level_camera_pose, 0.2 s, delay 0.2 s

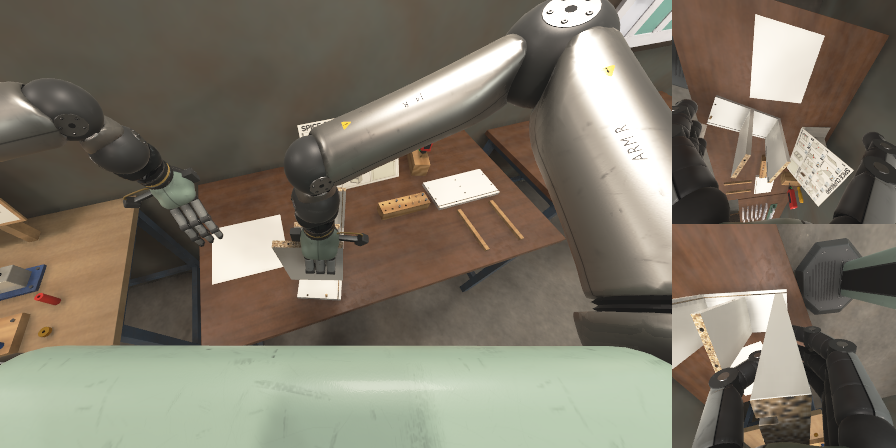R -31 539 243, 0 100 1, -3 1 -100, 9, tips 0 -15 144, 23 12 146, 0 12 146, -23 12 147. L -334 496 368, 6 97 23, -40 -19 90, 126, tips 0 96 130, 23 -94 133, 0 -95 133, -23 -95 133. Base. Head 0 57. Camera 856, 0 84 54, 100 0 0
R492635311500600501497501400009t500500500i500500500m500500500r500500500 L417624342506597523460481590126t500500500i500500500m500500500r500500500 B500500500 E500500

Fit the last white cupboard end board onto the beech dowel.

R492658311500600501495501400000t500536476i500478489m500479490r500476488 L412625342492597523456476586126i500499499
